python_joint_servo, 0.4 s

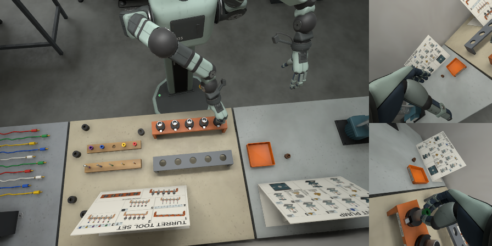R joints 123 -13 47 104 38 18 5, 467 82 148, 2 1 -100, 94 34 3, 12, tips 12 26 104, 20 50 105, 5 51 105, -9 36 47. L joints 156 -14 -59 124 -56 -11 -15, 429 347 354, 0 0 -100, -100 0 0, 81, tips 13 10 103, 18 -89 104, 3 -89 105, -11 -90 102. Torso joints 760. Base. Camera 785 -162 1087, -33 7 -94, 23 97 0
right.servo_j([2.147, -0.224, 0.824, 1.817, 0.660, 0.311, 0.089])
right.gripper.move(0.012)
right.move_thumb(0.012, 0.026, 0.104)
right.move_index(0.020, 0.050, 0.105)
right.move_middle(0.005, 0.051, 0.105)
right.move_ring(-0.009, 0.036, 0.047)
left.servo_j([2.716, -0.251, -1.030, 2.161, -0.978, -0.191, -0.263])
left.gripper.move(0.081)
left.move_thumb(0.013, 0.010, 0.103)
left.move_index(0.018, -0.089, 0.104)
left.move_middle(0.003, -0.089, 0.105)
left.move_ring(-0.011, -0.090, 0.102)
torso.move(0.760)
base.move(0.000, 0.000, 0.000)

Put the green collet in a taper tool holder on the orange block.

right.servo_j([2.145, -0.225, 0.823, 1.815, 0.659, 0.309, 0.088])
right.gripper.move(0.011)
right.move_thumb(0.012, 0.025, 0.104)
right.move_index(0.020, 0.051, 0.105)
right.move_middle(0.005, 0.052, 0.105)
left.servo_j([2.715, -0.251, -1.029, 2.160, -0.978, -0.191, -0.262])
